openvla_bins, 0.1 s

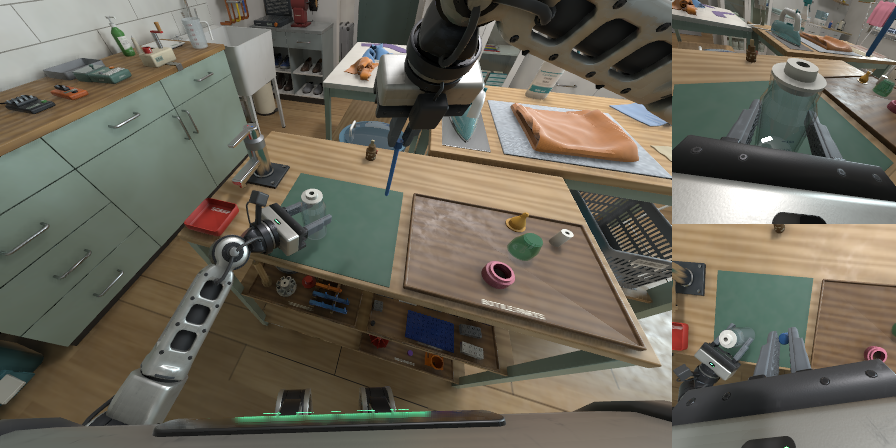R 104 -140 362, -2 24 97, 100 -3 3, 13. L -45 -28 528, 72 -39 58, 68 57 -46, 57. Base. Camera 462, 0 -63 -78

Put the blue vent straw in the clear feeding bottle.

111 126 127 128 124 121 0 128 128 128 128 128 128 109 128 128 128
